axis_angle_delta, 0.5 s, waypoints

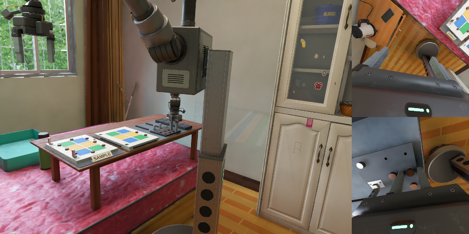R 240 -494 820, 0 1 -100, -93 37 0, 36. L 421 506 1311, 0 0 -100, 0 -100 0, 110. Base. Camera -243 1154 1337, 27 -93 -24, -96 -29 5

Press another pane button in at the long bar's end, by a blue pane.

right position: 0.0 0.0 0.0; rotation: -0.59 -0.81 0.03 0.3; gripper: 0.3
left position: 0.0 0.0 0.0
base: 0.0 0.0 0.0
